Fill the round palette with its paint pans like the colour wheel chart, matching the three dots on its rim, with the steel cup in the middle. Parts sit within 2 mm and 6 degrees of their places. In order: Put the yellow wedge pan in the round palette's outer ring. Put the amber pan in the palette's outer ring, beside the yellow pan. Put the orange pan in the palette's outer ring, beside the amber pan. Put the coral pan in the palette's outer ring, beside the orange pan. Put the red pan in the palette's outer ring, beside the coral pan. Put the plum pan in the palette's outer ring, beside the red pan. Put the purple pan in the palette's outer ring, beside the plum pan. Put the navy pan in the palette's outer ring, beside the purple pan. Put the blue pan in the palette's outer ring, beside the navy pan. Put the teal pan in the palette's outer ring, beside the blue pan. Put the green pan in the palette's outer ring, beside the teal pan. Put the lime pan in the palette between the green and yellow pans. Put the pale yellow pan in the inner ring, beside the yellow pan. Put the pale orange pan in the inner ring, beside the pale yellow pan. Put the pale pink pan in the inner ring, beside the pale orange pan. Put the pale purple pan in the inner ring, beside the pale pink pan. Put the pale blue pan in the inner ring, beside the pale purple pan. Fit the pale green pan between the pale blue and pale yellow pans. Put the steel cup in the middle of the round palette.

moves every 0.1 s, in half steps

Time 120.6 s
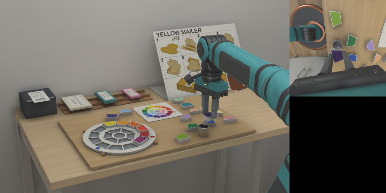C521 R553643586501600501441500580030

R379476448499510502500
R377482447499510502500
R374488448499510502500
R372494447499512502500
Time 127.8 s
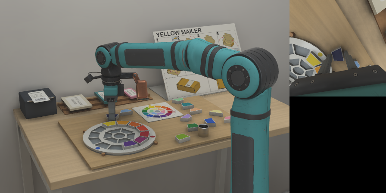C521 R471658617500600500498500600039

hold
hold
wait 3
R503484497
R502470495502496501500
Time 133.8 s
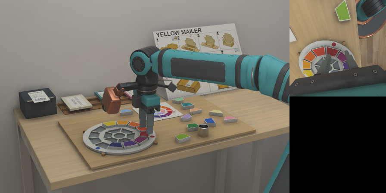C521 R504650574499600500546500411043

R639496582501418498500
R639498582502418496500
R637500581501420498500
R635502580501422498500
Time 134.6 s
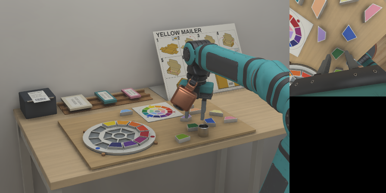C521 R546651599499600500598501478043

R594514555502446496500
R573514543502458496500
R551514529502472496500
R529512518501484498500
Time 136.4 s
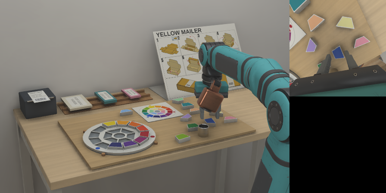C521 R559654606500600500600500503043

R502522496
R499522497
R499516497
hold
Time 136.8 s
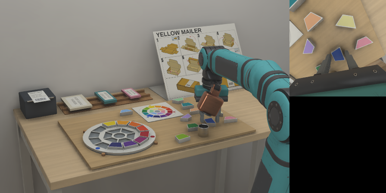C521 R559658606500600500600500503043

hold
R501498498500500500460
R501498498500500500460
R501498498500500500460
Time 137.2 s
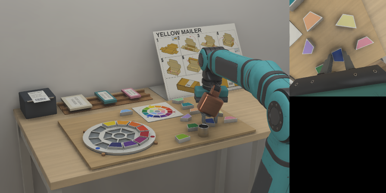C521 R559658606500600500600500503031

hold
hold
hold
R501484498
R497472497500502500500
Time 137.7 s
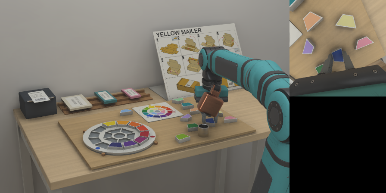C521 R559657606500600500600500503031

R479460488500514500500
R454458475500532500500
R420462458500554500500
R396468445500572500500
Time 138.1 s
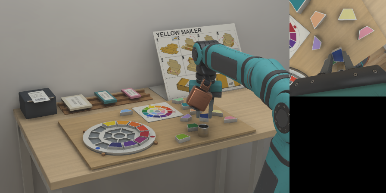C521 R551652603501600500599499485031

R375476436501586503500
R364480431501594503500
R362486427501596503500
R360490426499598502500
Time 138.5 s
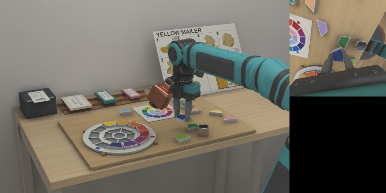C521 R530649592501600501579499439031

R358494426498598504500
R358496426498598504500
R356496425500598504500
R354498424501600503500
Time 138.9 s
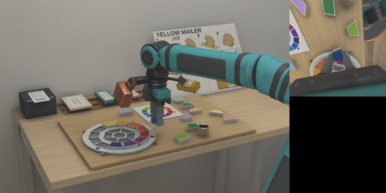C521 R508648581501600500536500407031

R352502423499602502500
R349504422499606502500
R350508424499604502500
R362510427499596502500
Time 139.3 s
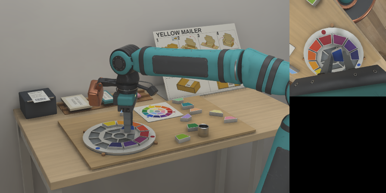C521 R484649570501600500481500402031

R381512438501582503500
R406514449499566502500
R433514464499548502500
R458514477499530502500
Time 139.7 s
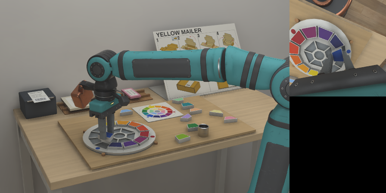C521 R469651562500600500447500415031

R478510486499516502500
hold
R498502495
R501500498500502500500
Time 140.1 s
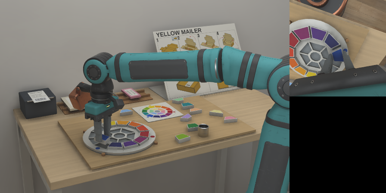C521 R467652561500600500443500417031

hold
R501498498
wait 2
R503504499500498500500
R503512499500496500500
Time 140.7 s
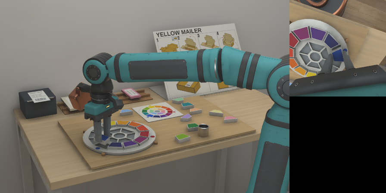C521 R467653561500600500443500418031

R503518497
R503520497
R503516497
R503514499
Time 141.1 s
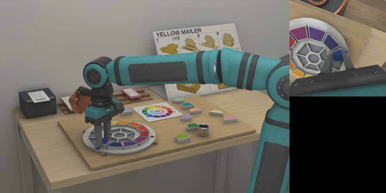C521 R467656561500600500444500417031

hold
R501504498
hold
hold
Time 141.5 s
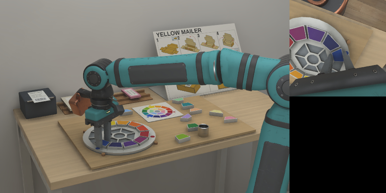C521 R467657561500600500444500417031

R501498498502500501513
hold
hold
R503498499500500500500
hold
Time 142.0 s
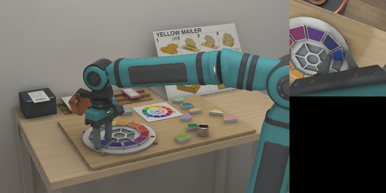C521 R467657561500600500444500417044

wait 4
R503498497
hold
hold
hold
R503484499
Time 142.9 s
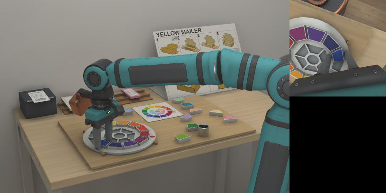C521 R468657561500600500444500417044

R505470502
R519462517500494500500
R538464539500486500500
R561472564500478500500
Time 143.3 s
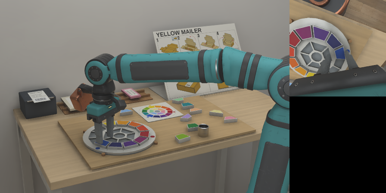C521 R470653563500600500447500415044

R579478588500472500500
R596484604500466500500
R604488615500462500500
R610490621502460501500
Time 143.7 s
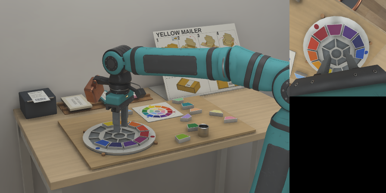C521 R483650578500600499462499408044

R611492624502458501500
R613494625503458499500
R613496625503458499500
R613498625503458499500
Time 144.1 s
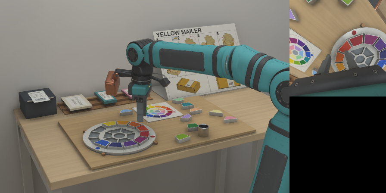C521 R500650598499600499483499401044

R612498627503458499500
R612500627501458498500
R614502628501460498500
R614506628501460498500
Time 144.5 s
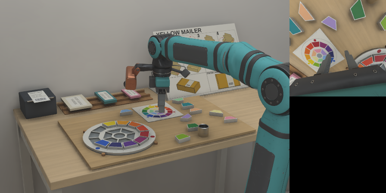C521 R518650618499600499506499400044

R613506625503460499500
R603510614503462499500
R591512600503466499500
R573512581502474496500
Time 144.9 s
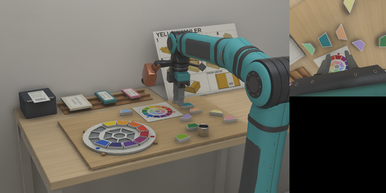C521 R534651636499600499527500404044

R556512560502480496500
R537512540501486498500
R523510523
hold
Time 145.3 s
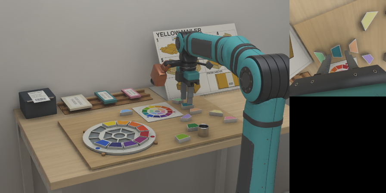C521 R542653645500600500536500407044

hold
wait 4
R498500499
hold
hold
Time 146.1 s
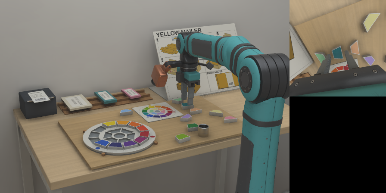C521 R542654645500600500536500407044

R499506497
R499512497
R498520499
R500520500
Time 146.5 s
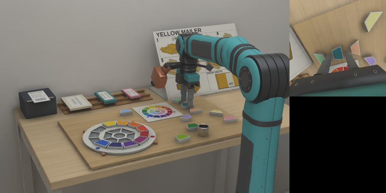C521 R542656645500600500536500407044

R500516500
R501508498
hold
R501498498500500500460
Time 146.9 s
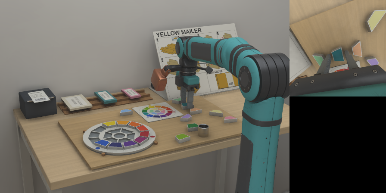C521 R541658646500600500536500407044

R501498498500500500460
R501498498500500500468
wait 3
R501484498
R498470495
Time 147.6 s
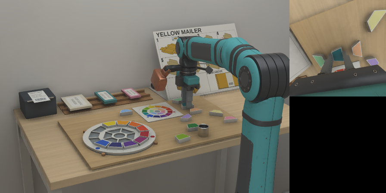C521 R542658646500600500536500407030

R484460482500508500500
R465458465500518500500
R439464440500532500500
R418468419500544500500
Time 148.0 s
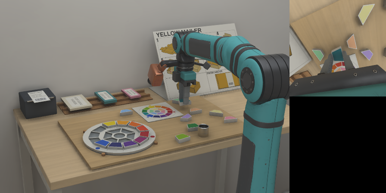C521 R537652642500600500529500404030

R399476402502554501500
R388480393502560501500
R382486386499562502500
R381488383499564502500
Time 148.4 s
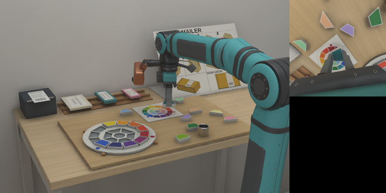C521 R520649626501600501498501400030

R379492383499564502500
R379492383499566502500
R379496383499564502500
R379498383499564502500
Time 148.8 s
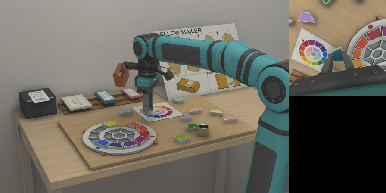C521 R501648608501600500464501407030

R378500382499564502500
R378502382499566502500
R377504384499566502500
R380506385499564502500
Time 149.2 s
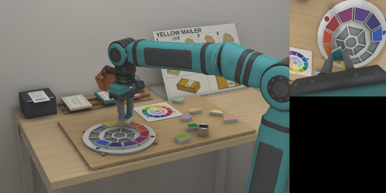C521 R482648590501600501433501425030

R390508394499558502500
R403510404499552502500
R422512424499542502500
R441514441499532502500
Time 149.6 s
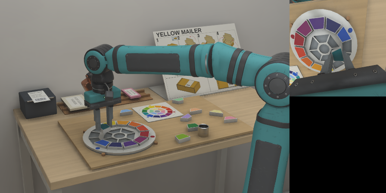C521 R465650575500600501414501449030

R462514461499520502500
R479510478499512502500
R491506490
hold
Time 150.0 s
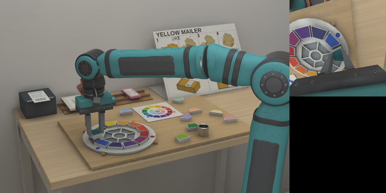C521 R460652570500600500410500457030

hold
hold
R502508496
R502516496
